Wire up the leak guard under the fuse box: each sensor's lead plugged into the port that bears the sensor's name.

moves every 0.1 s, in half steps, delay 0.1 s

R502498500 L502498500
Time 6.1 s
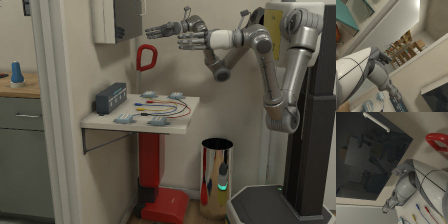C517 R485532711440498420424532556104t509490633i525612635m507613635r489613631e578598764 L521531574423509564564498577103t509510633i525388635m506387635r489387631e609607569

B501502500
B502507500
B504514500
B506521499
B508527499
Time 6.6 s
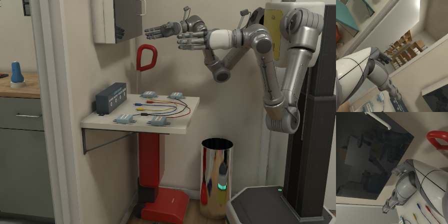C517 R484532707440498420424533556104t509490633i525612635m507613635r489613631e577598758 L520531570423510564564498577103t509510633i525388635m506387635r489387631e608607563

B510534499
B512540499
B513546499
B514551499
B516555499
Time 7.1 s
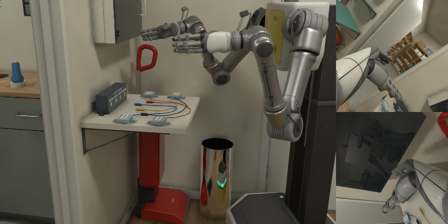C517 R480533684440498420424533557104t509490633i525612635m507613635r489613631e573598736 L515531547424510564564498577103t509510633i525388635m506387635r489387631e603607541

B518559498
B519563498
B519566498
B520569498
B520570498
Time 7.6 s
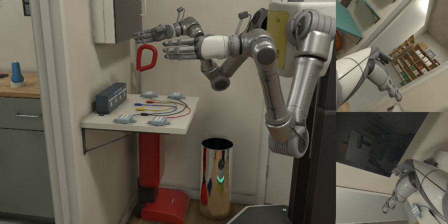C517 R473532647439498421425532557104t509490633i525612635m507613635r489613631e567598702 L507531510424510564565498576103t509510633i525388635m506387635r489387631e596607506

B521571498
B521571499
B521570498
B520569498
B519567498
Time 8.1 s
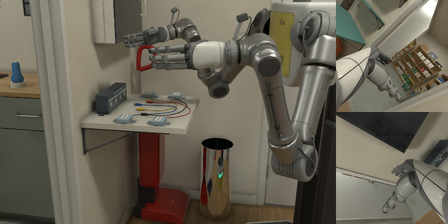C517 R466532613438499421425532558104t509490633i525612635m507613635r489613631e559598664 L499531476425510565565498576103t509510633i525388635m506387635r489387631e587607468

B519565499
B518562499
B517557498
B515553498
B514548499
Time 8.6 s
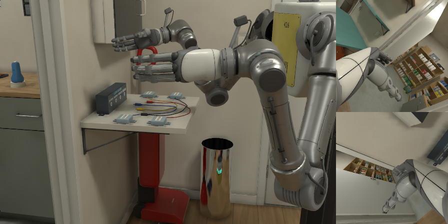C517 R459532581438499422426532558104t509490633i525612635m507613635r489613631e553598632 L492531444425509565566498575103t509510633i525388635m506387635r489387631e580607436

B512543499
B511537499
B509531499
B507524500
B505517500
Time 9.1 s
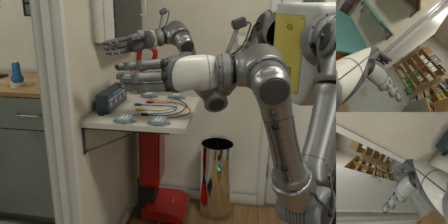C517 R455532563438499422426532559104t509490633i525612635m507613635r489613631e549598613 L488531425425509566566498575103t509510633i525388635m506387635r489387631e575607417

B503510500
hold
hold
hold
Ri499500500m500497500
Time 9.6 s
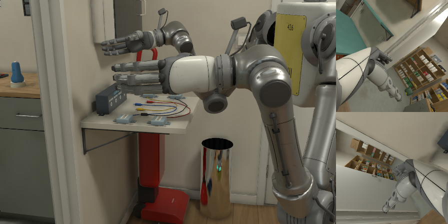C517 R455532561438498422426532558104t509490633i525612635m507613635r489613631e549598611 L487531423425509566566498575103t509510633i525388635m506387635r489387631e575607415

Ri497500500m499479497r499486501
Ri494500500m499449481r499458493
Ri493500499m500442455r500436464
Rm501462452r501451446
Rm501487468r502477455
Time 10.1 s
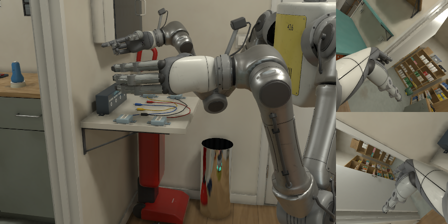C517 R455532561438498422426532558074t509490633i517612634m506548587r488544586e549598611 L487531423425509566566498575103t509510633i525388635m506387635r489387631e575607415

Rm501499489
Rm500500496r501499493
Rr500501495
hold
Rt500503501i499495502
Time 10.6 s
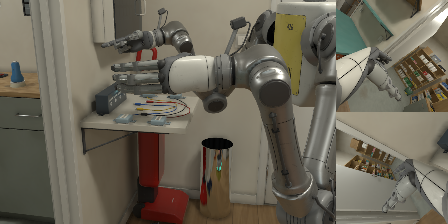C517 R455532561438498422426532558074t509490633i517612634m506547580r489544572e549598611 L487531423425509566566498575103t509510633i525388635m506387635r489387631e575607415

R505504509502502498500t501506501i500490502
R509512520505504495500t502509501i500487501
R513522532508508489500t502510500i500489500
R516532541511512483500t502509500i500491498
R518542553513514480500t502509498i500491494
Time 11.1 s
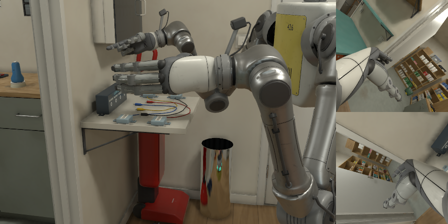C517 R457538567434507425432535564052t511503634i516595635m506547580r489544571e552597615 L487531423425509566566498575103t509510633i525388635m506387635r489387631e575607415

R519548562515516478500t502509495i500491491
R520552568518518476500t502510492i500491490e525484546
R522554570520518473500t502509490i500491494
R522556570518518472500t502509493i501491497
R520558568518518472500t502509496i501490499
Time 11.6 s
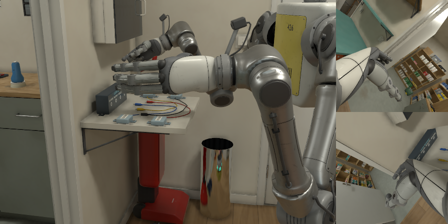C517 R462553585428534440451537579028t514519623i517579624m506547580r489544571e559594626 L487531423425509566566498575103t509510633i525388635m506387635r489387631e575607415

R520558568520520473500t501508499i500495500
R520556570520520473500i501495500e521482534
R520556570518520474500t501504500e522482532
R520556568518518474500t501504500e518482527
R520556568520518473500t501504500e515484524
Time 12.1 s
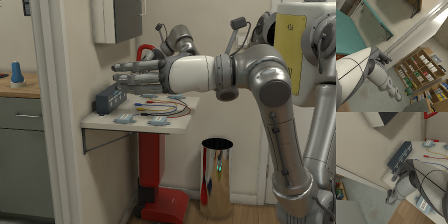C517 R467570604430559460474532591015t516528622i518571623m506547580r489544571e566590634 L487531423425510566566498575103t509510633i525388635m506387635r489387631e575607415

R518558567520520473500t500504499i500495499e513484522
R518558567518520472500t500501500i499500500e511484520
R518556567518520472500t500502500i500498500e510486518
R518556567518518474500t500500501i500501501e508486517
R518558567518518474500e506486515
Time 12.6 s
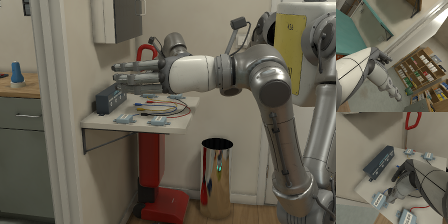C517 R472587624443580483497519598011t517531622i518570624m507547580r489544571e570586639 L487531423425510566566498575103t509510633i525388635m506387635r489387631e575607415

R516556567520518475500e500486512
R515554563518518474500e497488510
R514548555515516478500e495490507
R512536544513514484500
R511526532510510487500
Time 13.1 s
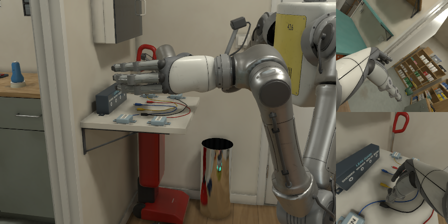C517 R476601640460591502515504599012t516531623i518570624m507547580r489544571e571584642 L487531423425510566566498575103t509510633i525388635m506387635r489387631e575607415

R509518522507506491500
R506508511505504495500
R504502503
hold
hold
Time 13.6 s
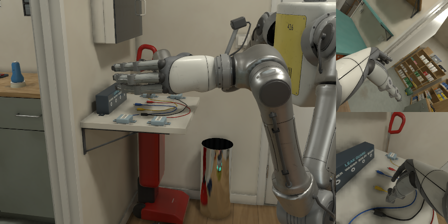C517 R477604643464593507518500598012t516531623i518570624m507547580r489544571e571583642 L487531423425510566566498575103t509510633i525388635m506387635r489387631e575607415

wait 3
R502496498
hold
hold
R502498498
hold
R498502500
R490512502
R479524507
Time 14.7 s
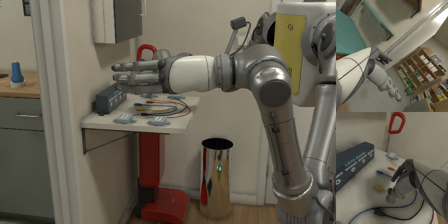C517 R477604643464593507518500598012t516531623i518570624m507547580r489544571e570584642 L487531423425510566566498575103t509510633i525388635m506387635r489387631e575607415

R468536509
R462542511
R466542509500500502500e479502491
R476538509
R489534504
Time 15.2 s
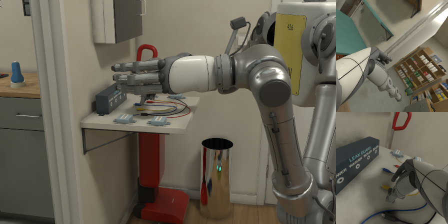C517 R468615646464593507518500598012t516531623i518570624m507547580r489544571e566585639 L487531423425510566566498575103t509510633i525388635m506387635r489387631e575607415

R498528500
R502522498
R502514498
R502506500
R502502500
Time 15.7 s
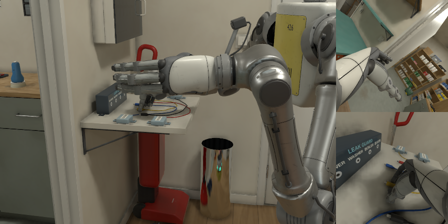C517 R467621646464593507518500598012t516531622i518570624m507547580r489544571e566587638 L487531423425510566566498575103t509510633i525388635m506387635r489387631e575607415

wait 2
Rt501503500i500497500
R502500500t501505500i500495500
Rt501505500i500495500
Rt501505500i501495500
Rt501505500i501495500
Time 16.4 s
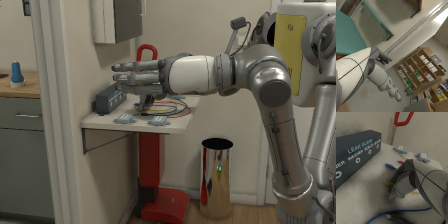C517 R467621647464593507518500598004t517536622i519565624m507547580r489544571e566587638 L487531423425510566566498575103t509510633i525388635m506387635r489387631e575607415

Rt501505500i501495500
Rt500501500i500499500
Rt501509496i501491495m500500499r500500498
Rt502518492i503482490m500500496r500500497
R500496498t503524489i505477486r500500497
R500488498t501518492i503483490m500500497r500500497
